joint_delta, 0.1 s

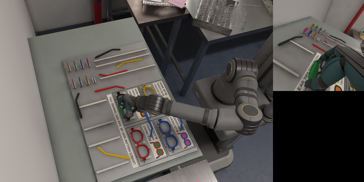R joints -63 75 -85 102 56 47 70, 554 -51 99, 39 4 -92, 0 -100 -5, 33, tips 13 7 105, 13 68 105, 5 37 61. Torso joints 569. Base. Camera 755 419 1088, -25 -46 -85, -93 35 9

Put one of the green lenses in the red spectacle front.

R457535492431443632569499t500501500i500500500m500500500 B500500500
